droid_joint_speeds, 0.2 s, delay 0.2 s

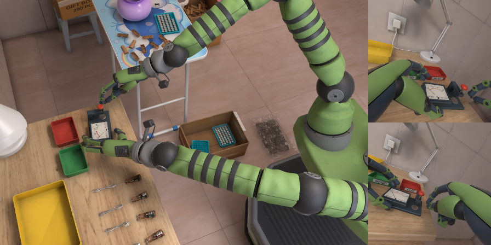R joints 39 25 29 99 68 -17 -85, 749 -458 34, 37 2 -93, 88 -33 34, 0, tips 23 81 135, 27 96 145, 5 30 67. L joints -24 80 26 36 -36 17 52, 817 -353 26, 3 -79 -61, -99 4 -11, 85, tips 20 -14 150, 23 -114 143, 6 -115 144. Torso joints 293. Camera 900 289 1042, -26 -49 -83, -92 39 6

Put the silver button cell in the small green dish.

[-0.10, 0.40, 0.22, -0.70, 0.85, -0.32, -1.06, 1.00, 0.000, 0.000, 0.000, 0.000, 0.000, 0.000, 0.000, 0.000, 0.000, 0.24, -0.77, -0.15, 1.19, -0.41, -0.40, 0.65, 0.28, 0.000, 0.000, 0.000, 0.000, 0.000, 0.000, 0.000, 0.000, 0.000, 0.002]
